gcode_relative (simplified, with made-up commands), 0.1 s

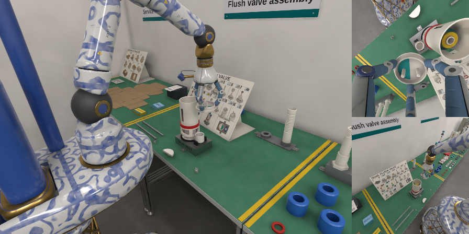R 469 -44 253, 0 -1 -100, 91 42 0, 65, tips 0 -39 146, 35 21 146, -36 21 146. Base. Camera -74 -606 593, 51 73 -45, 79 -60 -8

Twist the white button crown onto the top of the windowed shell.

G91 G1 X0.9 Y18.6 Z12.4 A0.5 B0.1 C6.5 S50.2
